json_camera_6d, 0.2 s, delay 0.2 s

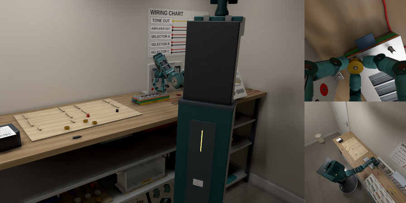R 62 -84 1799, -2 96 29, -33 27 -91, 24, tips 0 -20 151, 19 11 151, -16 9 150. Base. Camera 503, 2 -96 -29
{"arm": {"position": [0.062, -0.084, 1.799], "rotation": [0.945, 0.114, -0.307, -0.327, 0.269, -0.906], "gripper": 0.024, "thumb": [0.000, -0.020, 0.151], "index": [0.019, 0.011, 0.151], "middle": [-0.016, 0.009, 0.150]}, "base": [0.000, 0.000, 0.000]}

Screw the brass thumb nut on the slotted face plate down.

{"arm": {"position": [0.062, -0.084, 1.799], "rotation": [0.993, 0.049, -0.106, -0.116, 0.286, -0.951], "gripper": 0.019, "thumb": [0.000, 0.010, 0.133], "index": [-0.018, -0.010, 0.122], "middle": [0.020, -0.011, 0.121]}, "base": [0.000, 0.000, 0.000]}
